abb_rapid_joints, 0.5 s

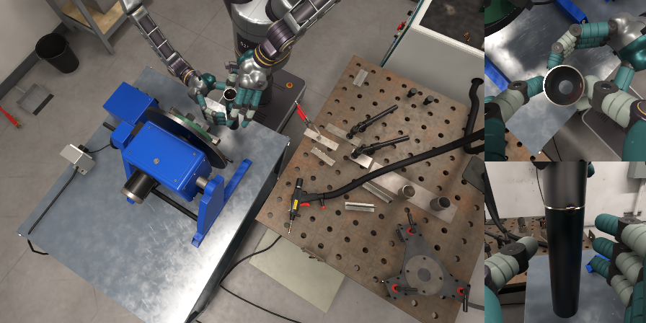R joints 25 63 17 117 82 55 -91, 587 156 1133, 18 98 -1, 98 -18 0, 83, tips 0 -56 232, 37 55 235, 0 55 235, -37 55 235. L joints -102 -18 -101 131 -30 25 63, 587 179 1262, 38 -38 -84, -71 -71 0, 48, tips 0 38 231, 37 -125 232, 0 -38 234, -37 -124 232. Torso joints 255. Camera 1091 592 2332, -25 -20 -95, -53 85 -4
T_ROB_R: MoveAbsJ [25.0,63.3,17.4,117.0,82.3,54.6,-90.9], vmax, fine, tool0;
T_ROB_R: g_MoveTo 82.7;
T_ROB_R: Set_thumb [0.0,-56.4,232.0];
T_ROB_R: Set_index [36.8,54.6,234.9];
T_ROB_R: Set_middle [0.0,54.6,234.8];
T_ROB_R: Set_ring [-36.8,54.6,234.9];
T_ROB_L: MoveAbsJ [-102.1,-17.7,-100.7,130.9,-29.8,25.4,63.1], vmax, fine, tool0;
T_ROB_L: g_MoveTo 48.2;
T_ROB_L: Set_thumb [0.0,38.2,231.1];
T_ROB_L: Set_index [36.8,-124.6,232.3];
T_ROB_L: Set_middle [0.0,-38.3,233.8];
T_ROB_L: Set_ring [-36.8,-124.2,232.5];
Set_torso [255.3];

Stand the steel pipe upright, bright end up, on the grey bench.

T_ROB_R: MoveAbsJ [29.0,57.3,15.0,119.5,76.3,58.4,-86.5], vmax, fine, tool0;
T_ROB_R: g_MoveTo 84.6;
T_ROB_R: Set_thumb [0.0,-57.5,232.1];
T_ROB_R: Set_index [36.9,55.5,235.0];
T_ROB_R: Set_middle [0.0,55.6,234.8];
T_ROB_R: Set_ring [-36.9,55.5,235.0];
T_ROB_L: MoveAbsJ [-101.9,-21.0,-104.0,129.1,-32.1,26.0,60.4], vmax, fine, tool0;
T_ROB_L: g_MoveTo 33.5;
T_ROB_L: Set_thumb [0.0,16.4,223.4];
T_ROB_L: Set_index [36.9,-124.5,232.4];
T_ROB_L: Set_middle [0.0,-4.1,222.6];
T_ROB_L: Set_ring [-36.9,-124.1,232.6];
